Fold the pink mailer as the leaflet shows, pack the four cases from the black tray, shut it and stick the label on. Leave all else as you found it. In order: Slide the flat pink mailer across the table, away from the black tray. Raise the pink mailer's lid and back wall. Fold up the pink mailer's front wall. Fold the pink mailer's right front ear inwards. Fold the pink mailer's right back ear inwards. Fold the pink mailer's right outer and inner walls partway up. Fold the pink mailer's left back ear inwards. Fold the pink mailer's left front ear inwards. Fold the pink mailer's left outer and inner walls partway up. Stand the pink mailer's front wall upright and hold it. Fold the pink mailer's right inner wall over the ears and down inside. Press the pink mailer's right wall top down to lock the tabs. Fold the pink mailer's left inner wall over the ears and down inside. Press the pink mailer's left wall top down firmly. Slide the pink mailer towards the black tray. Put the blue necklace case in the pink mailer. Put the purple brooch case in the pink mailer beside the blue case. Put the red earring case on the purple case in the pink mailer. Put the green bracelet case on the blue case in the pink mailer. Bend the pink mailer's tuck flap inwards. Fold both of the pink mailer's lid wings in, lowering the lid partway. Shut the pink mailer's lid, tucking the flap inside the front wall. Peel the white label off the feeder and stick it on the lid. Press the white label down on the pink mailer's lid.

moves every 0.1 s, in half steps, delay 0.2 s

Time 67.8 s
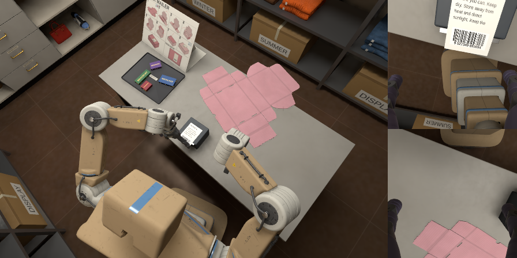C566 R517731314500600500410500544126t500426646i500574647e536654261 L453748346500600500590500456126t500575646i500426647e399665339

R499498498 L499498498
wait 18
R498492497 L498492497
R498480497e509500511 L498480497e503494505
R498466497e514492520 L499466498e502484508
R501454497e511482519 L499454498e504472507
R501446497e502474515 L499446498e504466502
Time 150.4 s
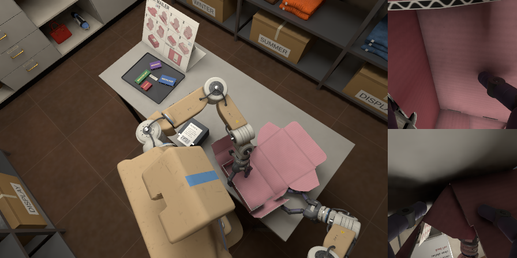C566 R575770282426547548434467432064t500460641i500541641e574704223 L528775303498591459585523548074t500541644i500451646e500686372

R463478494487502525500
R468480492484508526500
R476482499485518521500i500500501
R481484506487526516500
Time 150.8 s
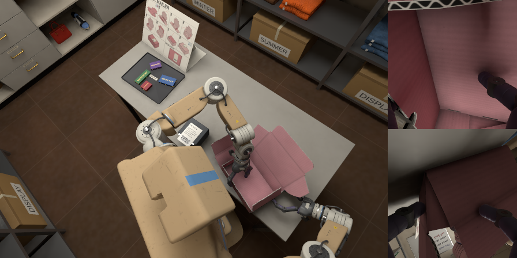C566 R567767283417533546444452433067t500458641i500542641e573708225 L528775303498591459585523548074t500541644i500451646e500686372

R485488508489526508500t500503500i500498500
R485494508488524501500i500497500
R485496508490522497500t500505500i500496500
R487496507491518495500t500506500i500495501
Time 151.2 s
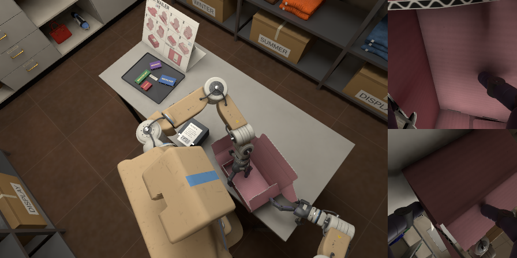C566 R564764284422528556441439447071t500456641i500544641e575708215 L528775303498591460585523548074t500541644i500451646e500686372

R490498506496512495500t500507500i500494501
Ri500493501
Rt500508499
Ri500493500
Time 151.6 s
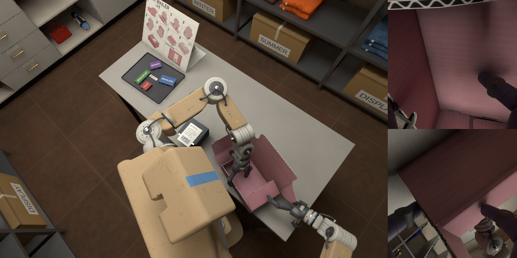C566 R563764285430533563433438459071t500456641i500543641e575712203 L528775303498591460585523548074t500541644i500451646e500686372

Rt500508499i500492500
R495500502498500499500t500508499
Rt500508499
Ri500492499
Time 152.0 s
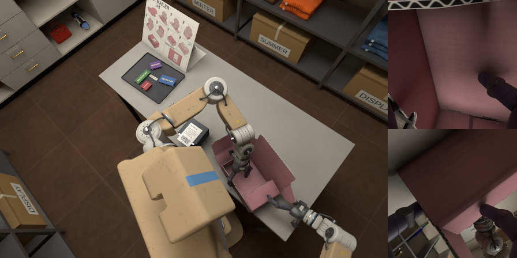C566 R563763285430533564433438459068t500458641i500542642e574712203 L528775303498591460585523548074t500541644i500451646e500686372

Rt500508499i500491499
R494500504
R491500504i500491499
R488502505499506497500i500491499
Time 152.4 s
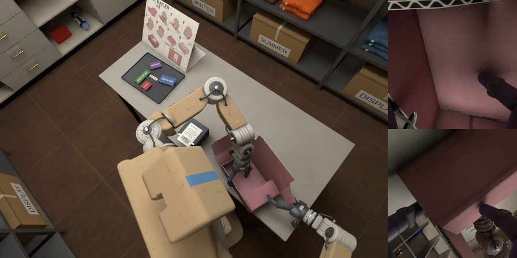C566 R563763285430533564433438459067t500458641i500542642e575712203 L528775303498591460585523548074t500541644i500451646e500686372

R486506506495514493500
R485508508490518488500t500506500
R484508510489522486500i500492500
R484512510489522483500
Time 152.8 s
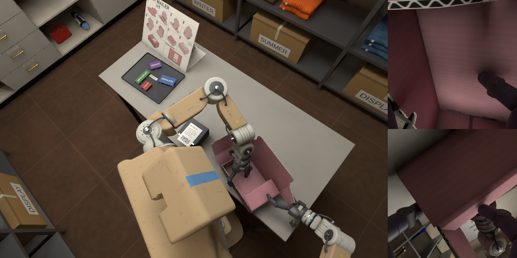C566 R562764286434536566430439463064t500459640i500540641e574714198 L528775303498591460585523548074t500541644i500451646e500686372

R482516509488522480500i500495500
R483518507488520476500i500497500
R486518502494510472500t500504500
R488518496499502472500i500500501
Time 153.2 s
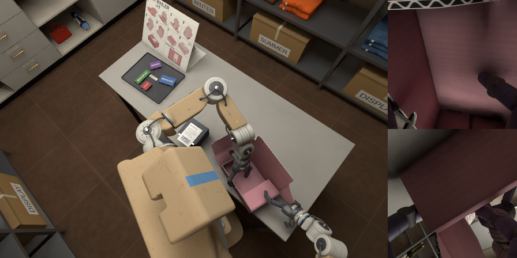C566 R561766288451548572418447480058t500460641i500535641e571717189 L528775303498591459585523548074t500541644i500451646e500686372

R489518495500498473500t500503500
R491518495501496476500i500502501
R492516494501496476500t500502500i500502500
R495514493500500478500i500503500
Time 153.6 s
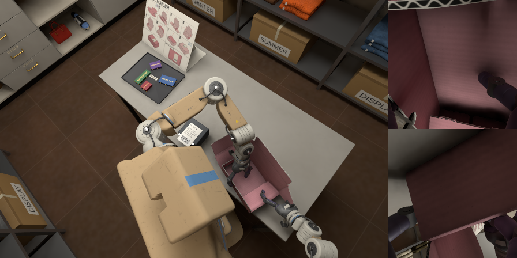C566 R560769288465558574408464484058t500461641i500535641e569717185 L528775303498591459585523548074t500541644i500451646e500686372

R499510493497512485500i500503500
R506506492493522492500t500502499i500503500
R509504491495526493500
R511504492492528494500t500501499i500501500
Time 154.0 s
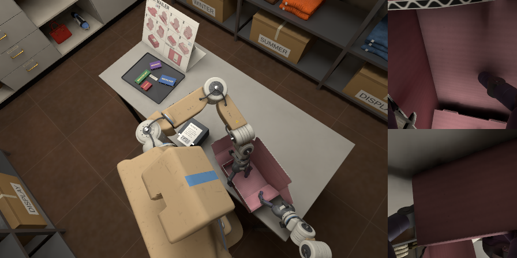C566 R560771288474562574404478485061t500460641i500538641e568718182 L528775303498591459585523548074t500541644i500451646e500686372

R508504493486526493500
R506500492480526492500
R505498494477526493500t500500501i500496500
R499498493476522494500t500500501
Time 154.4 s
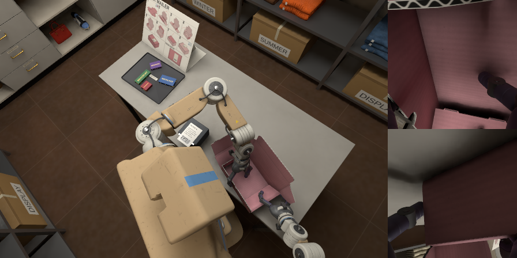C566 R562772286491568573402482505066t500460641i500543641e568718181 L528775303498591460585523548074t500541644i500451646e500686372

R483500489470510498500t500499500i500495500
R478498486470502498500i500494500
R487498491482500500500
hold
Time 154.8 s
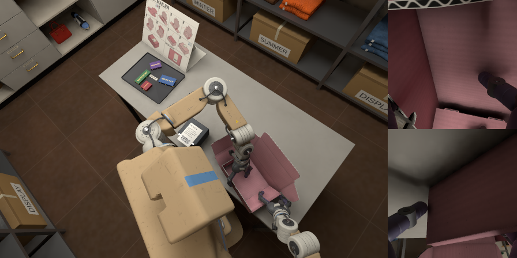C566 R562772284503580560403488522065t500460641i500541641e572715190 L528775303498591460585523548074t500541644i500451646e500686372

R497498496
hold
R498498499
R497500496497504501500
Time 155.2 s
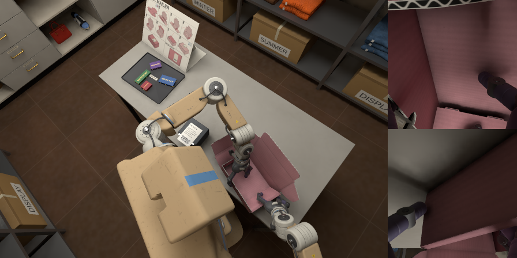C566 R560772283504585553403490523063t500460641i500539642e574713195 L528775303498591459585523548074t500541644i500451646e501686372

R493500492488514505500i500499499
R489500486482524509500e513474545
R489502483479528510500e515462550
R488502480479528510500e513458549
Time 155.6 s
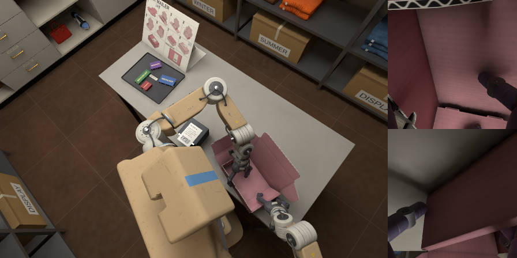C566 R560772282505586550405489528062t500460641i500539641e574712197 L528775303498591460585523548074t500541644i500451646e500686372

R486500479479530510500i500499500e509454552
R485500481479530510500e506458550
R485498481479530510500e504454549
R483500480479528510500e501456546
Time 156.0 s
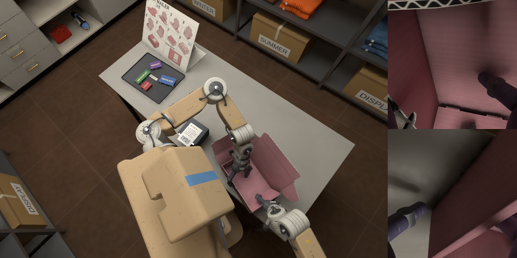C566 R558773278507593536414488550064t500460641i500540641e577703207 L528775303498591459585523548074t500541644i500451646e500686372

R483498480479528510500e498458544
R484498483479528510500e495464540
R484498483479530510500e493466539
R484498483481530511500e492466537
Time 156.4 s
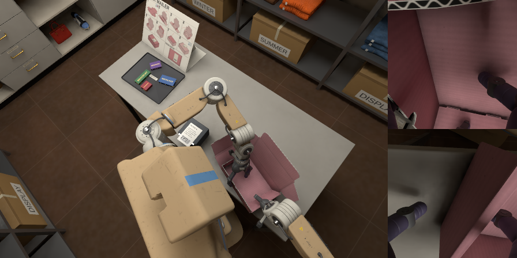C566 R555773273507598520428491569065t500460641i500541641e577694217 L528775303498591459585523548074t500541644i500451646e500686372

R482498482481528511500i500496500e492468532
R485496486484522510500e494476524
R491498491490512506500i500495500
Ri500494500
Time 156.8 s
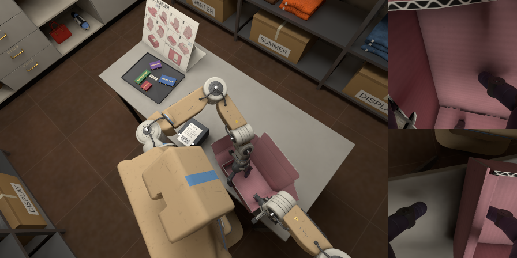C566 R551773270502600504446498584066t500460641i500542641e575686225 L528775303498591459585523548074t500541644i500451646e500687372

R499498497500500500500
R498498499i500493500
hold
R497502501t500503496i500496500
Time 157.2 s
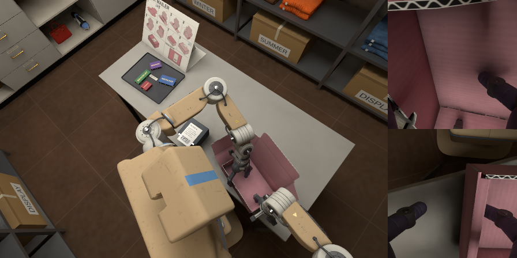C566 R550773268500600500451500587066t500460641i500542641e575685227 L528775303498591459585523548074t500541644i500451646e500686372

R495510504t500504494i500498500e496502507
R494516508e495502513
R495512506t500502497i500499500e496496512
R495506504e498494508
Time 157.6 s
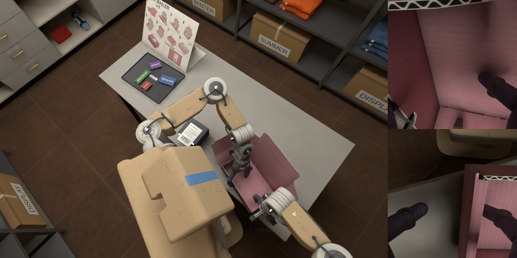C566 R550774269500600500451500587062t500462637i500541641e574685228 L528775303498591459585523548074t500541644i500451646e500686372

R495502504t500501499e498490508
R495500504t500502503i500491499e495492509
R497498505t500509503i500477495e495488509
R496500503t500518499i500464489e496490507
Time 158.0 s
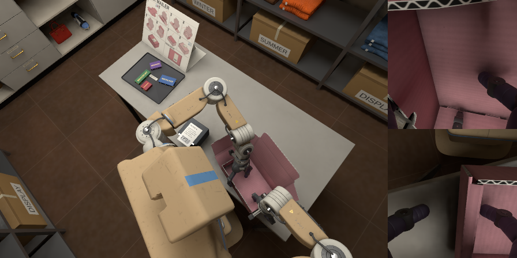C566 R549776270500600500451500587061t500464634i500542641e574683230 L528775303498591459585523548074t500541644i500451646e500686372

R496500503t500521495i500463486
Ri500474489
R500498500t500512490i500475475
R501498498t500510486i500477475
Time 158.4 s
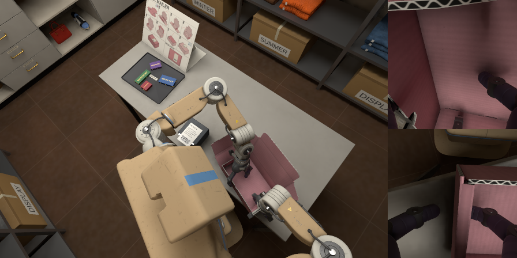C566 R548777272500600500451500587023t500480635i500520637e573681232 L528775303498591459585523548074t500541644i500451646e501686372

R499496497t500523485i500466473
R499494497t500522489i500471482
R497494501t500521491i500472485
Rt500520488i500470481
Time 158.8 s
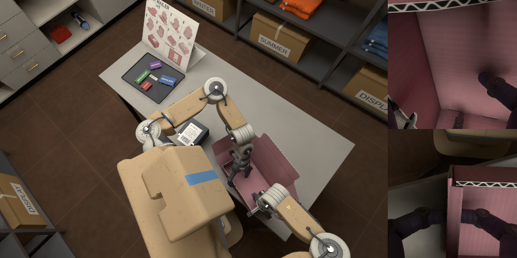C566 R548777273500600500451500587005t500489627i500511628e572682233 L528775303498591459585523547074t500541644i500451646e501686372

Rt500520486i500470479
Rt500520485
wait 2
L491504500
L492496498
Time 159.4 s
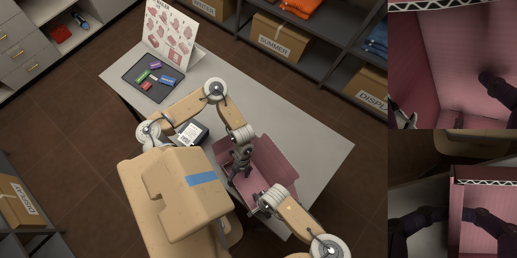C566 R548776273500600500451500587003t500491631i500511632e572681233 L528775303498591459585523548074t500542644i500451646e501686372

R495502502 L493490492495498504500
L498488483491498500500t500502501i500502501
L513490462485496494500i500502500
L528496442480494492500t500499500i500501500
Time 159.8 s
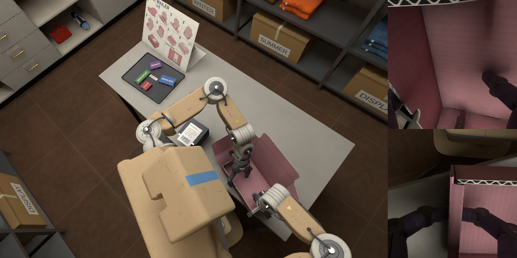C566 R548776273500600500451500587003t500491631i500511632e572681233 L527774302497591458584525548077t500547646i500453646e500686372

Rt500521484i500471480 L534500430477494488500e510536485
L538500425474492484500i500499500e507544486
L538500425474492484500e506546485
L535500432476492485500
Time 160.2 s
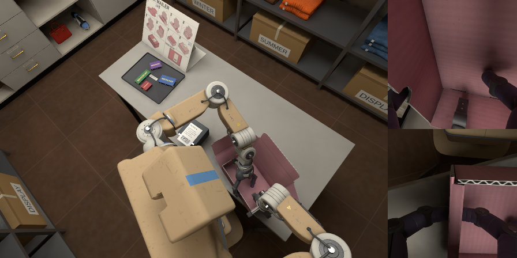C566 R548776273500600500451500587003t500491631i500511632e572681233 L534774289505583445584526547075t500546646i500455646e502691370

L527500453484494492500
L516500472
L511500483
L507502490
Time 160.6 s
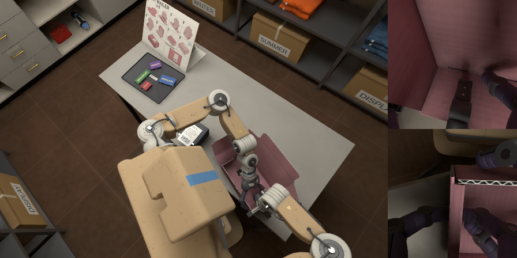C566 R548776273500600500451500587003t500491631i500511632e572681233 L541774277514574434584527547076t500546646i500454647e503700366

L503510495501500498500
Rt500521483i500471481 L499514497
L499514497
L497514496t500503501i500502500
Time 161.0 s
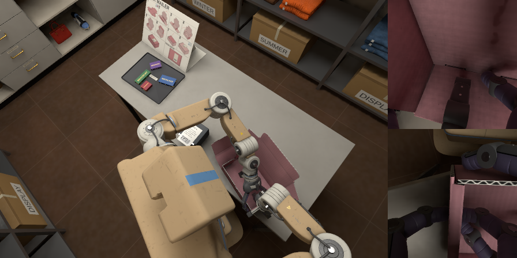C566 R548776273500600500451500587003t500491631i500511632e572681233 L543775275515574434584525548075t500545645i500453646e504701364

hold
Lt500505501
Rt500517487i500477487 Li500504501
Rt500506496i500491496 Lt500506502
Rt500499500i500501500
Rt500497500i500503500 Lt500507501i500504500
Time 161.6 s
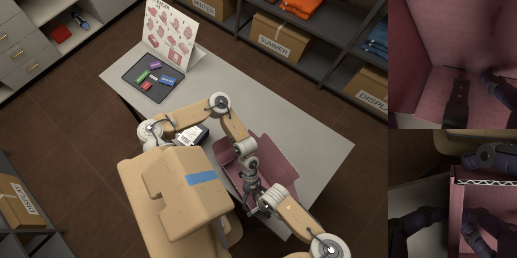C566 R548776273500600500451500587003t500491631i500511632e572681233 L543775275516574435584524548075t500544645i500452646e504702364

Rt500495500i500505500 L497514496t500507501i500504500
Rt500483499i500516499 Li500505500
Rt500473501i500525505 Lt500508500
Rt500476507i500525509
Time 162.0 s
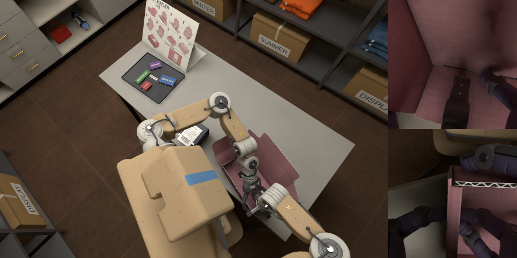C566 R548777273500600500451500587011t500486631i500514632e572682233 L543775275516574435584524548075t500544646i500453647e504701364

Rt500485509i500516508 Lt500509500
hold
Rt500499504
Lt500509501
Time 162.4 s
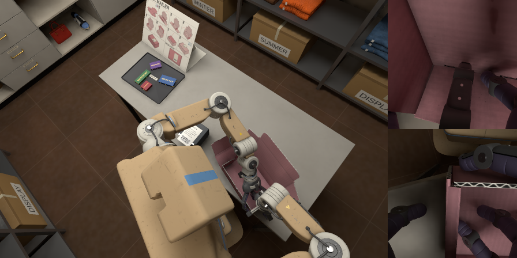C566 R547777273500600500451500587063t500459638i500539640e572682233 L543775275516574435584524548075t500545646i500454647e504701364

hold
Lt500510501
hold
R499498502
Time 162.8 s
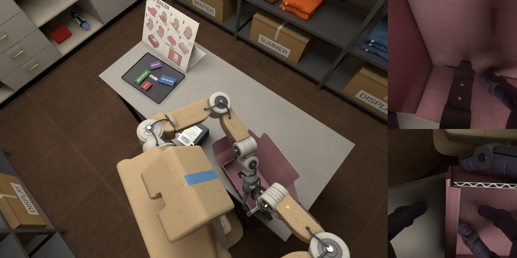C566 R547777273500600500451500587064t500460641i500540641e572682233 L543775275516574435584524548075t500545646i500454647e504701364

R497498505 Lt500510500
R497496501 Lt500511500
R500492496
R501484494
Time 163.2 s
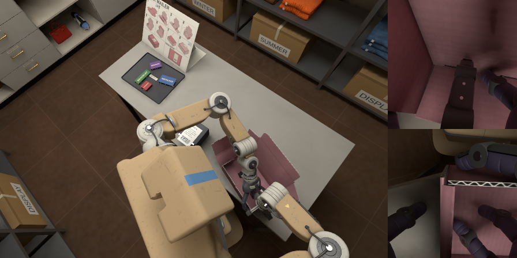C566 R547777274500600500451500587064t500459641i500540641e572682234 L543775275516574435584524548075t500545646i500454647e504701364

R500472496500498500500
R505450498505488503500
R510434498511478505500 Lt500511499
R517446498515466506500
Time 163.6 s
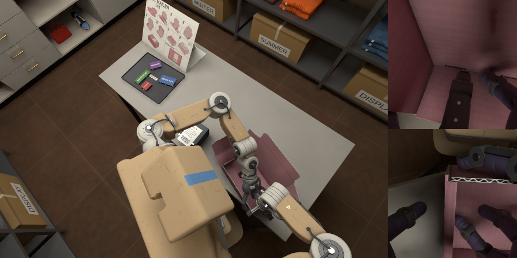C566 R547772274500600500449500586064t500459641i500540641e572680233 L543775275516574435584524548075t500546646i500455647e504701364

R521464499520456506500
R523478498522454505500 Lt500511500
R525482499524454506500 Li500502500
R526486498527458505500e510508424
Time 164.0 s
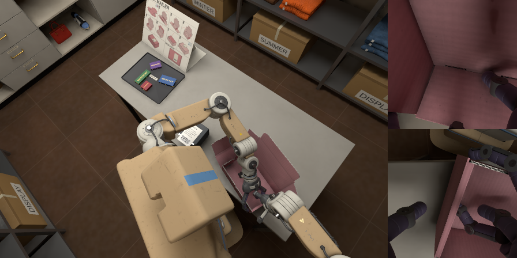C566 R551762274494599512428488568064t500459641i500540641e575674222 L543775275516574435584524548075t500546645i500455647e504702364

R524492497532462508500
R523496498536466509500
R524498497539468511500
R524500497540468509500 Lt500510501i500501501
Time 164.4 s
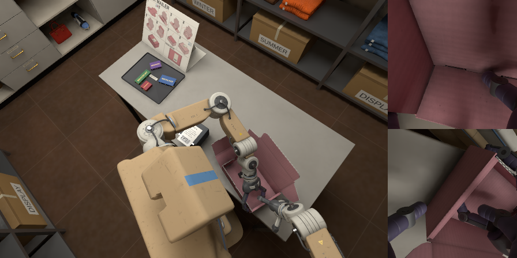C566 R556760274483594530412472539064t500459641i500540641e577676205 L543775275516574435584524548075t500546645i500455647e504702364

R525502499542470510500
R526506507545478514500 Li500501500
R528510512545486517500
R528512519544486518500
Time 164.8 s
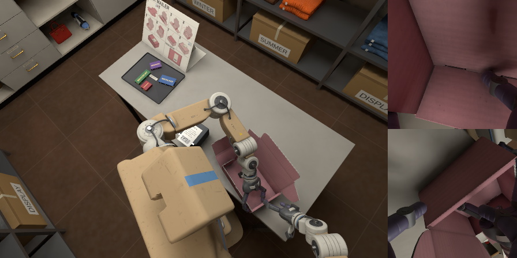C566 R561760275467579551410457508064t500459641i500540641e576685188 L543775275516574435584524548075t500546646i500454647e504702364

R525510522541482517500
R516508526533472510500 Lt500510500
R506506528526460507500
R494504524521454504500
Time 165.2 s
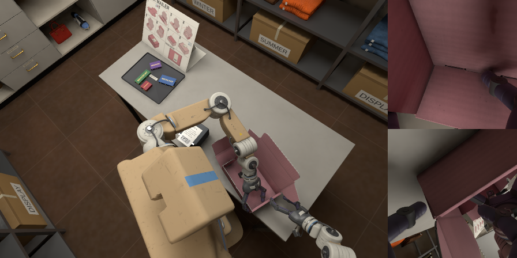C566 R567762280450556566417447482064t500459641i500540641e575696185 L543775275517574435584524548075t500546646i500454647e504702364

R487502520518454500500
R486498511513470493500
R487498500506486488500
R486502493506494485500
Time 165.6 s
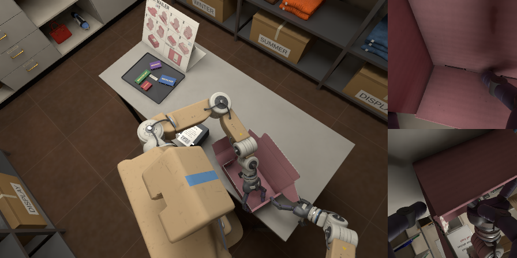C566 R566763284429546554429451449064t500459641i500540641e578699205 L543775275516574435584524548075t500546646i500454647e504702364

R488504492506498485500
R491506495504500488500
R493508496501500494500t500502499 Li500501500
R495512497t500503499 Lt500509500
